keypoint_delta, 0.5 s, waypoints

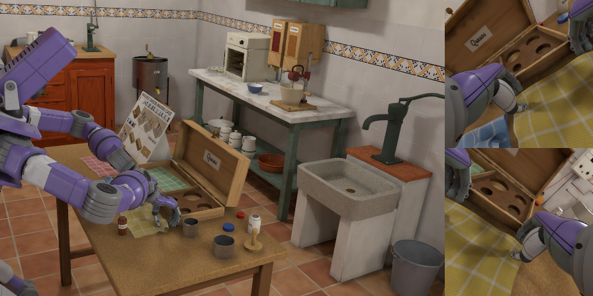R -143 852 1448, 2 100 2, 86 -3 51, 28, tips 15 25 124, 21 69 125, 4 67 125, -13 68 122. L -229 852 1597, 3 100 1, -86 3 -51, 28, tips 15 -24 124, 21 -68 125, 4 -66 124, -13 -69 122. Base. Camera 877, 3 35 93, 100 -8 0

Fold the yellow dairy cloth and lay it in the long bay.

R496491498508500505493500496t500504500i500495500m500496500r500494499 L496491499509500505493500496t500494500i500503501m500503502r500505500 B500500500
